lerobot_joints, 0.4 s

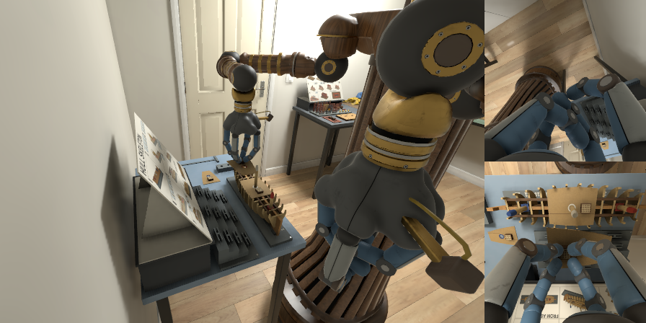R joints 51 87 -92 132 87 -91 37, 504 -159 237, 0 -1 -100, 71 70 -1, 17, tips 0 -18 177, 19 -1 178, 0 19 177, -21 -1 178. L joints 73 93 -79 115 97 -99 -117, 581 411 358, -1 0 -100, 94 35 -1, 4, tips 0 16 166, -25 0 113, -1 -7 177, 15 0 151. Torso joints 385. Base. Camera 812 545 645, -36 -80 -49, -92 39 4
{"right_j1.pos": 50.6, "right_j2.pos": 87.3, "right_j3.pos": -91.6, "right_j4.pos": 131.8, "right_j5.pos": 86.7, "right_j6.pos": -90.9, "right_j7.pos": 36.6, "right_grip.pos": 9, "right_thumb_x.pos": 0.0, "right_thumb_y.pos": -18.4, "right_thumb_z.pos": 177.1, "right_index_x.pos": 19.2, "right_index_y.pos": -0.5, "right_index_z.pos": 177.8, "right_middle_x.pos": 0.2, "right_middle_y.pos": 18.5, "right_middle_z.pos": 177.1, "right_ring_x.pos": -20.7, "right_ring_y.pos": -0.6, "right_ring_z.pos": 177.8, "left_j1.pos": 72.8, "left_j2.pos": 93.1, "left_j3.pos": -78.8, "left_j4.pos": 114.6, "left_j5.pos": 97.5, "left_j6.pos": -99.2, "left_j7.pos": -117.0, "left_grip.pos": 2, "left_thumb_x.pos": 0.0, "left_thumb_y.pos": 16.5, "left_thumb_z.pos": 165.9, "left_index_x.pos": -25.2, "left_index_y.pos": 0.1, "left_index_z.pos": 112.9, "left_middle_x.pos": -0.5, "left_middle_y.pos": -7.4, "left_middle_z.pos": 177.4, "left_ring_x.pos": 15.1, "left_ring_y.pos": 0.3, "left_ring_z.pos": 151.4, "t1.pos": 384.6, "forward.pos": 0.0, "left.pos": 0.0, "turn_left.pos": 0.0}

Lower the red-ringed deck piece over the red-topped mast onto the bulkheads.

{"right_j1.pos": 39.2, "right_j2.pos": 86.0, "right_j3.pos": -92.7, "right_j4.pos": 134.6, "right_j5.pos": 85.3, "right_j6.pos": -90.8, "right_j7.pos": 50.7, "right_grip.pos": 1, "right_thumb_x.pos": 0.0, "right_thumb_y.pos": -9.9, "right_thumb_z.pos": 172.5, "right_index_x.pos": 2.7, "right_index_y.pos": -0.4, "right_index_z.pos": 168.3, "right_middle_x.pos": 0.2, "right_middle_y.pos": 4.2, "right_middle_z.pos": 168.7, "right_ring_x.pos": -4.3, "right_ring_y.pos": -0.5, "right_ring_z.pos": 168.7, "left_j1.pos": 72.8, "left_j2.pos": 93.2, "left_j3.pos": -78.6, "left_j4.pos": 114.6, "left_j5.pos": 97.7, "left_j6.pos": -99.3, "left_j7.pos": -117.0, "left_grip.pos": 3, "left_thumb_x.pos": 0.0, "left_thumb_y.pos": 17.5, "left_thumb_z.pos": 168.1, "left_index_x.pos": -26.3, "left_index_y.pos": 0.0, "left_index_z.pos": 113.5, "left_middle_x.pos": -0.4, "left_middle_y.pos": -8.1, "left_middle_z.pos": 176.7, "left_ring_x.pos": 17.5, "left_ring_y.pos": 0.3, "left_ring_z.pos": 149.2, "t1.pos": 381.4, "forward.pos": 0.1, "left.pos": 0.1, "turn_left.pos": 0.0}
